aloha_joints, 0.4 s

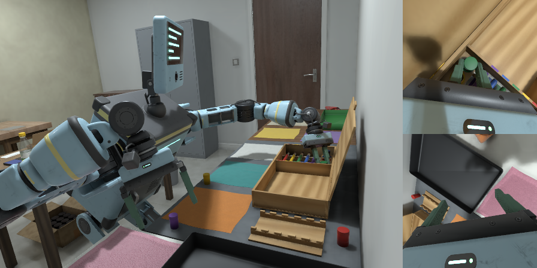R joints 150 81 -83 124 -82 100 -87, 435 -390 201, 33 0 -94, -72 -65 -25, 110. L joints 131 47 -102 59 -54 65 -59, 696 345 53, 27 -50 -82, -88 -48 -1, 27. Torso joints 273. Base. Camera 759 -816 495, -45 86 -25, 89 44 -9
[2.281, 0.826, -1.774, 1.026, -0.943, 1.128, -1.023, 0.25, 2.621, 1.415, -1.453, 2.161, -1.438, 1.739, -1.522, 1.00, 0.273, 0.000, 0.000, 0.000]

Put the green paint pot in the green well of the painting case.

[2.269, 0.825, -1.772, 1.024, -0.942, 1.120, -1.030, 0.21, 2.621, 1.415, -1.453, 2.161, -1.438, 1.739, -1.522, 1.00, 0.273, 0.000, 0.000, 0.000]
